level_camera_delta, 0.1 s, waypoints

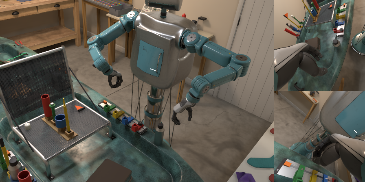R -85 907 1410, 1 100 0, 81 0 59, 22, tips 15 27 124, 24 63 125, 6 63 125. L 288 818 987, 31 95 3, 94 -31 10, 40, tips 15 -19 124, 24 -74 125, 6 -74 126. Base. Camera 1066, 4 55 83, 100 -6 0

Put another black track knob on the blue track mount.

R500499500500500500486t500508499i500497499m501497499 L500500500500501500499t501500500i500500500m500501500 B506500570
